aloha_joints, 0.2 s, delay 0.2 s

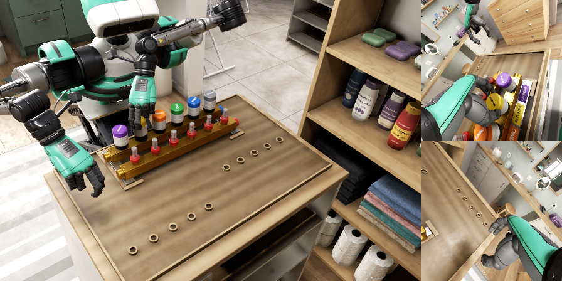R joints 124 71 -83 94 95 -77 5, 581 -330 1022, 0 1 -100, 94 35 0, 55, tips 14 12 124, 24 81 125, 6 81 125, -10 40 66, -22 39 60. L joints 144 25 -95 120 93 -62 62, 400 -90 992, 0 0 -100, -78 63 0, 35, tips 16 -21 124, 25 -71 126, 7 -72 125, -10 -43 56, -22 -42 50. Torso joints 131. Base. Camera 1216 -487 1707, -57 49 -66, 60 80 6
[2.517, 0.432, -1.663, 2.089, 1.624, -1.089, 1.082, 0.36, 0.016, -0.021, 0.124, 0.025, -0.071, 0.126, 0.007, -0.072, 0.125, -0.010, -0.043, 0.056, -0.022, -0.042, 0.050, 2.171, 1.233, -1.447, 1.649, 1.666, -1.336, 0.088, 0.57, 0.014, 0.012, 0.124, 0.024, 0.081, 0.125, 0.006, 0.081, 0.125, -0.010, 0.040, 0.066, -0.022, 0.039, 0.060, 0.131, 0.000, 0.000, 0.000]

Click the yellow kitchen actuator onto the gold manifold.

[2.514, 0.439, -1.662, 2.091, 1.624, -1.089, 1.077, 0.21, 0.021, -0.063, 0.106, 0.021, -0.049, 0.118, 0.006, -0.051, 0.117, -0.011, -0.042, 0.056, -0.021, -0.042, 0.050, 2.170, 1.234, -1.447, 1.649, 1.666, -1.335, 0.088, 0.57, 0.015, 0.011, 0.124, 0.024, 0.081, 0.125, 0.006, 0.082, 0.125, -0.010, 0.040, 0.066, -0.021, 0.039, 0.060, 0.131, 0.000, 0.000, 0.000]
